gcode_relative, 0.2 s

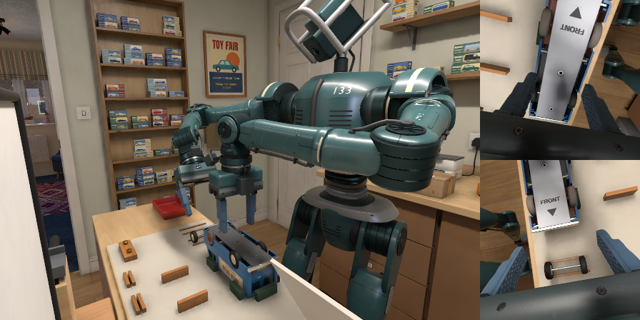R 407 -151 118, 7 56 -83, 99 -11 0, 92. L 421 -4 128, 1 0 -100, -99 13 -1, 60. Base. Camera 773 432 390, -63 -75 -21, -76 64 -2

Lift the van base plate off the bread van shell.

T1 G91 G1 X-3.3 Y0.7 Z-1.3 A0.5 B0.2 C-0.5 S92.0
T2 G91 G1 X-0.8 Y-2.1 Z-2.2
